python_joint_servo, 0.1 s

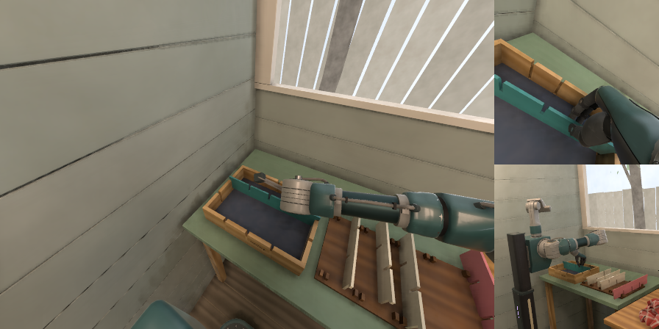R joints 95 16 -108 113 46 -76 110, 491 106 89, 4 12 -99, 100 1 5, 1, tips 15 39 124, 23 55 125, 5 55 124, -10 43 56, -22 42 51. Torso joints 667. Base. Camera 126 43 575, 64 39 -67, 52 -86 0
arm.servo_j([1.656, 0.278, -1.877, 1.974, 0.805, -1.319, 1.919])
arm.gripper.move(0.001)
arm.move_thumb(0.015, 0.039, 0.124)
arm.move_index(0.023, 0.055, 0.125)
arm.move_middle(0.005, 0.055, 0.124)
arm.move_ring(-0.010, 0.043, 0.056)
arm.move_little(-0.022, 0.042, 0.051)
torso.move(0.667)
base.move(0.000, 0.000, 0.000)

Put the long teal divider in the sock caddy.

arm.servo_j([1.643, 0.276, -1.884, 1.968, 0.789, -1.314, 1.923])
arm.gripper.move(0.000)
arm.move_thumb(0.016, 0.056, 0.117)
arm.move_index(0.021, 0.046, 0.122)
arm.move_middle(0.005, 0.047, 0.121)
arm.move_ring(-0.011, 0.042, 0.056)
